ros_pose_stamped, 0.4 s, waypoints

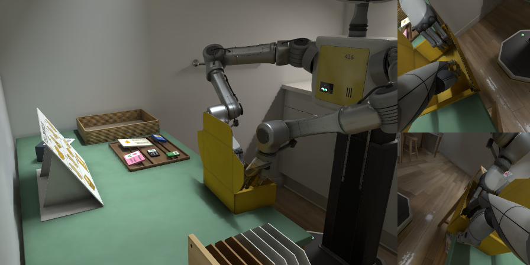R 513 -117 836, 0 8 -100, 9 99 8, 36, tips 15 27 134, 25 78 135, 7 80 135, -11 79 131. L 537 96 834, 0 38 -92, -6 92 38, 40, tips 30 -104 101, 29 -155 105, 5 -166 110, -19 -156 105. Base. Camera 1198 840 1396, -46 -83 -33, -88 48 0
right_pose: {position: {x: 0.5127, y: -0.1166, z: 0.8364}, orientation: {x: -0.044, y: -0.998, z: -0.039, w: 0.001}}
right_gripper: {position: 0.0361}
right_thumb: {thumb_x: 0.0147, thumb_y: 0.0269, thumb_z: 0.1336}
right_index: {index_x: 0.0250, index_y: 0.0783, index_z: 0.1352}
right_middle: {middle_x: 0.0066, middle_y: 0.0801, middle_z: 0.1349}
right_ring: {ring_x: -0.0110, ring_y: 0.0787, ring_z: 0.1311}
left_pose: {position: {x: 0.5367, y: 0.0959, z: 0.8342}, orientation: {x: -0.030, y: 0.980, z: 0.196, w: 0.004}}
left_gripper: {position: 0.0402}
left_thumb: {thumb_x: 0.0304, thumb_y: -0.1042, thumb_z: 0.1007}
left_index: {index_x: 0.0288, index_y: -0.1553, index_z: 0.1045}
left_middle: {middle_x: 0.0046, middle_y: -0.1659, middle_z: 0.1097}
left_ring: {ring_x: -0.0192, ring_y: -0.1565, ring_z: 0.1052}
base: {forward: 0.0000, left: 0.0000, turn_left: 0.000}

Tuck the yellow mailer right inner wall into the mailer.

right_pose: {position: {x: 0.5125, y: -0.1218, z: 0.8313}, orientation: {x: -0.044, y: -0.999, z: -0.002, w: 0.001}}
right_gripper: {position: 0.0269}
right_thumb: {thumb_x: 0.0149, thumb_y: 0.0308, thumb_z: 0.1325}
right_index: {index_x: 0.0240, index_y: 0.0725, index_z: 0.1342}
right_middle: {middle_x: 0.0066, middle_y: 0.0756, middle_z: 0.1348}
right_ring: {ring_x: -0.0110, ring_y: 0.0786, ring_z: 0.1311}
left_pose: {position: {x: 0.5338, y: 0.1012, z: 0.8237}, orientation: {x: -0.024, y: 0.970, z: 0.242, w: -0.006}}
left_gripper: {position: 0.0250}
left_thumb: {thumb_x: 0.0303, thumb_y: -0.1042, thumb_z: 0.1007}
left_index: {index_x: 0.0286, index_y: -0.1551, index_z: 0.1049}
left_middle: {middle_x: 0.0086, middle_y: -0.1484, middle_z: 0.1264}
